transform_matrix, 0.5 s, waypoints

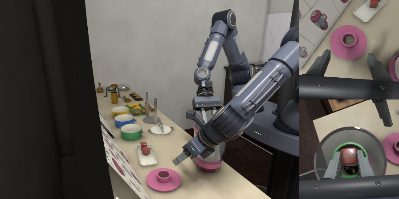R 456 92 195, 17 63 -76, 96 -27 0, 29. L 620 178 147, 31 -57 -76, -88 -48 0, 70. Base. Camera 937 769 572, -30 -90 -31, -94 33 -3
right matrix: 0.202 0.964 0.173 0.456 0.731 -0.265 0.629 0.092 0.652 -0.001 -0.758 0.195; gripper: 0.029
left matrix: 0.364 -0.879 0.310 0.620 -0.671 -0.478 -0.568 0.178 0.647 -0.001 -0.763 0.147; gripper: 0.070
base: 0.000 0.000 0.000

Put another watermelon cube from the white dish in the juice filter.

right matrix: 0.202 0.964 0.173 0.456 0.731 -0.265 0.629 0.092 0.652 -0.001 -0.758 0.197; gripper: 0.036
left matrix: 0.364 -0.879 0.309 0.620 -0.671 -0.477 -0.567 0.178 0.646 -0.001 -0.763 0.147
